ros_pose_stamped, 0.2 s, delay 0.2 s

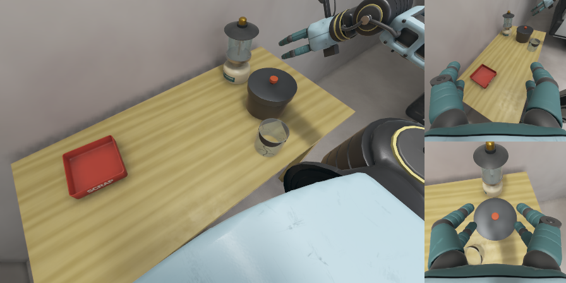R 410 -552 299, 70 -11 -70, -15 -99 0, 69, tips 19 -42 131, 19 43 131, -19 43 131, -19 -43 131. L 350 279 450, 45 -76 -47, -87 -49 -5, 112, tips 19 66 131, 19 -66 131, -19 -66 131, -19 66 131. Base. Head -35 58. Camera 108 -40 635, 43 -30 -85, -57 -82 0
right_pose: {position: {x: 0.4103, y: -0.5516, z: 0.2986}, orientation: {x: 0.920, y: -0.068, z: 0.385, w: 0.029}}
right_gripper: {position: 0.0690}
right_thumb: {thumb_x: 0.0188, thumb_y: -0.0424, thumb_z: 0.1310}
right_index: {index_x: 0.0186, index_y: 0.0428, index_z: 0.1308}
right_middle: {middle_x: -0.0186, middle_y: 0.0426, middle_z: 0.1309}
right_ring: {ring_x: -0.0186, ring_y: -0.0428, ring_z: 0.1308}
left_pose: {position: {x: 0.3495, y: 0.2786, z: 0.4498}, orientation: {x: 0.734, y: -0.443, z: 0.454, w: 0.241}}
left_gripper: {position: 0.1117}
left_thumb: {thumb_x: 0.0186, thumb_y: 0.0661, thumb_z: 0.1310}
left_index: {index_x: 0.0186, index_y: -0.0661, index_z: 0.1310}
left_middle: {middle_x: -0.0186, middle_y: -0.0661, middle_z: 0.1310}
left_ring: {ring_x: -0.0186, ring_y: 0.0662, ring_z: 0.1310}
base: {forward: 0.0000, left: 0.0000, turn_left: 0.000}
head: {pan: -0.610, tilt: 1.011}

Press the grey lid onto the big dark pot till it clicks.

finished: true
